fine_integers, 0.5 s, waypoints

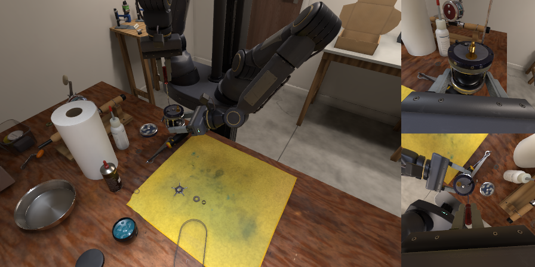R 406 67 243, 0 1 -100, 72 -69 -1, 11. L 412 99 72, 30 -89 -34, -95 -32 -1, 69. Base. Camera 863 514 594, -60 -41 -69, -56 83 0
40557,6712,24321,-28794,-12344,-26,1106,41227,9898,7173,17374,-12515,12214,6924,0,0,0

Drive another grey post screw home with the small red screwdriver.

40350,6830,24816,-24439,-19623,-91,0,41228,9906,7324,17319,-12447,12256,5936,2,-1,1
